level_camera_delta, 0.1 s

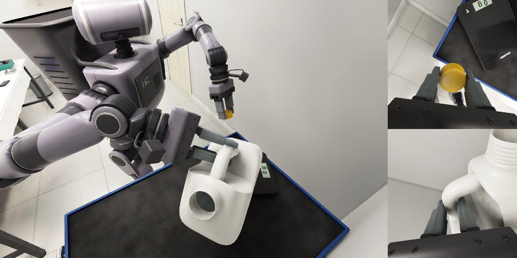R 46 260 221, 91 40 -8, -38 75 -54, 24. L 100 423 552, 17 94 -30, -66 -11 -75, 46. Camera 546, -4 67 74, 100 6 0

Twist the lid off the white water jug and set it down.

R504490464513511490476 L507519484498517494490
